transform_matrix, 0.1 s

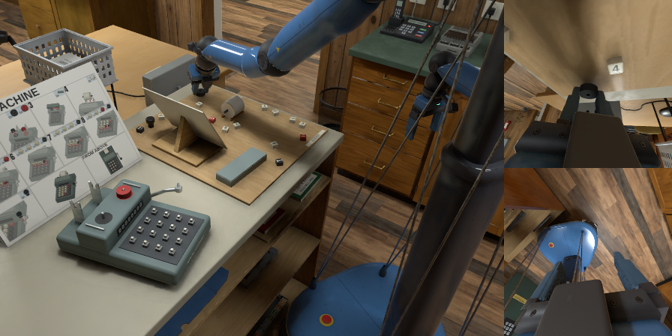R 211 -214 875, 0 0 -100, 0 -100 0, 94. L 742 311 882, 50 -3 -87, 6 100 0, 32. Base. Camera -570 818 1636, 69 -38 -62, -46 -89 3
right matrix: 1.000 0.001 -0.001 0.211 0.001 -1.000 -0.001 -0.214 -0.001 0.001 -1.000 0.875; gripper: 0.094
left matrix: -0.866 0.059 0.497 0.742 0.051 0.998 -0.030 0.311 -0.498 -0.001 -0.867 0.882; gripper: 0.032
base: 0.000 0.000 0.000

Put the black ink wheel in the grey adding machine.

right matrix: 1.000 0.001 -0.001 0.210 0.001 -1.000 -0.001 -0.214 -0.001 0.001 -1.000 0.875
left matrix: -0.865 0.068 0.496 0.729 0.059 0.998 -0.035 0.322 -0.497 -0.001 -0.867 0.910; gripper: 0.022
